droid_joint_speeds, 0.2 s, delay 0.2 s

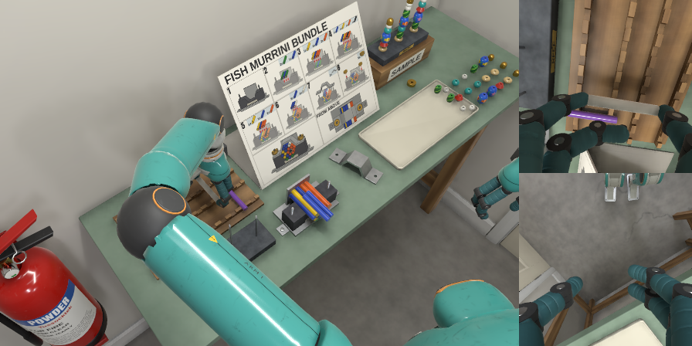R joints 87 64 -60 124 99 -95 -10, 362 -158 166, 0 0 -100, 0 100 0, 50, tips 0 -34 146, 12 33 147, -12 33 147. L joints 108 72 -118 80 -64 64 58, 516 400 79, 0 0 -100, 77 64 0, 55, tips 0 67 146, 12 -26 146, -12 15 123. Torso joints 479. Base. Camera -33 358 933, 57 -6 -82, -11 -99 0

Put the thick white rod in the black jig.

[0.00, 0.00, 0.00, 0.00, 0.00, 0.00, 0.00, 0.60, 0.000, 0.000, 0.000, 0.000, 0.000, 0.000, 0.000, 0.000, 0.000, 0.31, -0.22, -0.13, 0.47, -0.02, -0.12, 0.64, 0.68, 0.000, 0.000, 0.000, 0.000, 0.000, 0.000, 0.000, 0.000, 0.000, 0.001, 0.000, 0.000, 0.00]
